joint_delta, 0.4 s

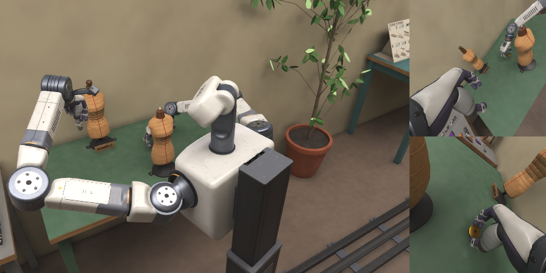R joints 79 37 -101 61 119 -41 -46, 680 -207 808, 1 1 -100, 57 82 1, 29, tips 15 23 124, 23 67 126, 6 68 125, -10 40 59, -21 40 53. L joints 117 53 -85 97 105 -77 9, 540 200 1202, 0 0 -100, -77 64 0, 41, tips 15 -19 124, 24 -75 126, 7 -75 125, -10 -41 66, -21 -39 60. Torso joints 662. Base. Camera -481 627 1889, 56 -58 -59, -71 -70 1

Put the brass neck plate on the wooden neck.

R595531484561492448568485t501512497i499494499m500495499r500502497l500501499 L506501491502503505499500t500500500i500500500r500500500l500500500 T501
